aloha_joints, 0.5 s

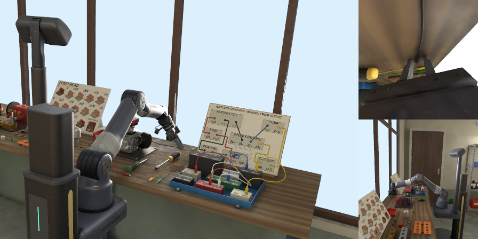R joints -4 61 45 -36 67 -93, 723 -76 16, 20 -53 -82, 94 34 1, 28. Torso joints 364. Base. Camera -975 -823 674, 88 40 -26, 43 -90 7
[-0.070, 1.064, 0.787, -0.632, 1.177, -1.631, 0.26, 0.364, 0.000, 0.000, 0.000]

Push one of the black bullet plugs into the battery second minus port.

[-0.070, 1.067, 0.784, -0.633, 1.178, -1.632, 0.00, 0.364, 0.000, 0.000, 0.000]
